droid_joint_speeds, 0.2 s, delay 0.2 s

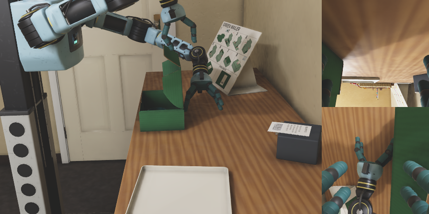R joints 112 19 -95 94 -85 86 73, 496 -15 291, 29 0 -96, -96 -2 -29, 66, tips 19 -41 131, 19 41 131, -19 41 131, -19 -41 131. L joints 69 21 -89 58 -55 50 15, 567 -11 50, 1 -74 -67, 100 2 0, 112, tips 18 66 131, 19 -66 131, -19 -65 131, -19 66 131. Torso joints 720. Base. Camera 460 -1335 534, -4 94 -34, 100 2 -5

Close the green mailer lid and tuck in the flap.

[-0.03, 0.09, -0.04, 0.38, -0.07, -0.05, 0.29, 0.40, 0.000, 0.000, 0.000, 0.000, 0.000, 0.000, 0.000, 0.000, 0.000, 0.000, 0.000, 0.000, 0.00, 0.00, 0.00, -0.01, 0.00, 0.00, -0.01, 0.00, 0.000, 0.000, 0.000, 0.000, 0.000, 0.000, 0.000, 0.000, 0.000, 0.000, 0.000, 0.000, 0.000, 0.000, 0.000, 0.00]
